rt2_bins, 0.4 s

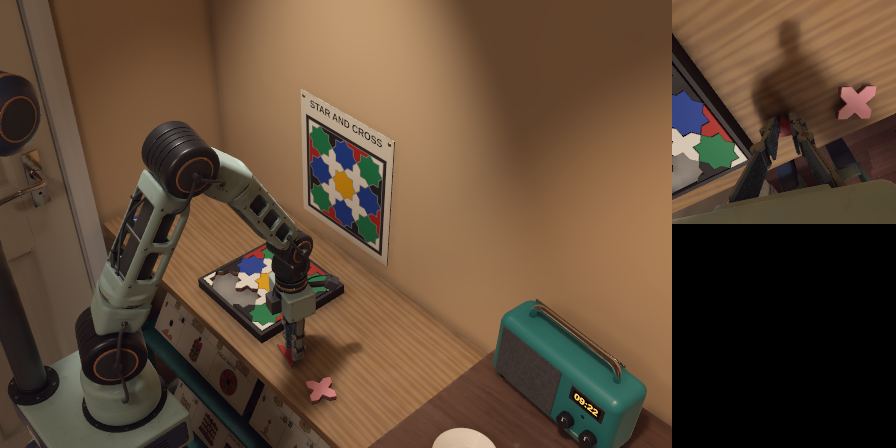R 391 -36 27, 0 0 -100, -24 -97 0, 19. Base. Camera -295 -927 1241, 52 58 -62, 75 -67 0

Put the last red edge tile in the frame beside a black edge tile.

0 128 132 149 128 128 129 236 128 128 128
